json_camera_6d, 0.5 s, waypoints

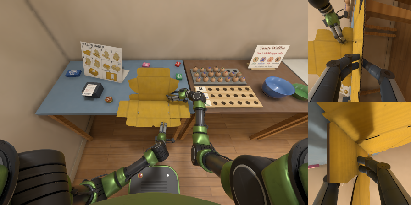R 111 -48 885, -88 14 45, -22 72 -66, 0, tips 0 -11 145, 12 2 145, -12 3 143. L 66 157 802, 17 -67 72, -3 73 69, 0, tips 0 8 144, 12 -6 145, -12 -6 146. Base. Camera 1574, 0 -57 -82
{"right": {"position": [0.111, -0.048, 0.885], "rotation": [0.413, 0.680, 0.606, -0.221, 0.720, -0.657], "gripper": 0.000, "thumb": [0.000, -0.011, 0.145], "index": [0.012, 0.002, 0.145], "middle": [-0.012, 0.003, 0.143]}, "left": {"position": [0.066, 0.157, 0.802], "rotation": [0.985, 0.139, -0.098, -0.034, 0.726, 0.687], "gripper": 0.000, "thumb": [0.000, 0.008, 0.144], "index": [0.012, -0.006, 0.145], "middle": [-0.012, -0.006, 0.146]}, "base": [0.000, 0.000, 0.000]}

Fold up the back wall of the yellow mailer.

{"right": {"position": [0.099, -0.014, 0.851], "rotation": [0.376, 0.713, 0.592, -0.282, 0.697, -0.660], "gripper": 0.003, "thumb": [0.000, -0.015, 0.145], "index": [0.012, 0.005, 0.145], "middle": [-0.012, 0.006, 0.144]}, "left": {"position": [0.066, 0.154, 0.804], "rotation": [0.985, 0.139, -0.099, -0.034, 0.728, 0.685], "gripper": 0.000, "thumb": [0.000, -0.017, 0.130], "index": [0.012, 0.017, 0.132], "middle": [-0.012, 0.015, 0.134]}, "base": [0.000, 0.000, 0.000]}
